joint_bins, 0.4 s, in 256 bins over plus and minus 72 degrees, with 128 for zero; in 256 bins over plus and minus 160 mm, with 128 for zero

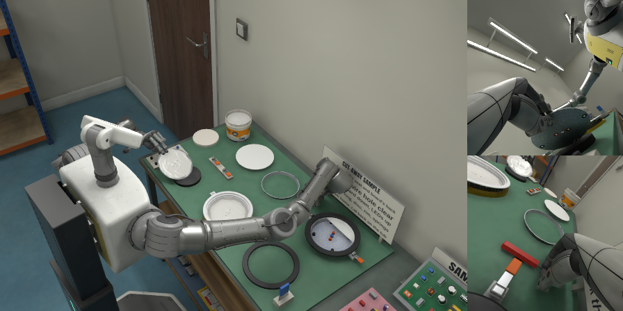R joints 64 32 -36 45 90 -80 -68, 783 -233 16, 0 0 -100, 14 99 0, 0, tips 18 43 123, 19 61 124, 7 47 80, -11 44 72. L joints -2 49 10 91 159 -84 -85, 451 349 99, 18 -94 -29, -6 29 -96, 0, tips 17 -40 133, 25 -52 135, 7 -52 134, -11 -47 60. Torso joints 659. Base. Camera -292 -988 1402, 49 57 -66, 76 -65 0

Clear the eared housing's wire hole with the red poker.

125 131 125 139 130 130 134 0 128 132 126 128 123 126 128 128 125 128 128 125 128 128 128 128 128 128 128 0 128 128 128 128 128 128 128 128 128 128 128 128 128 128 128 128
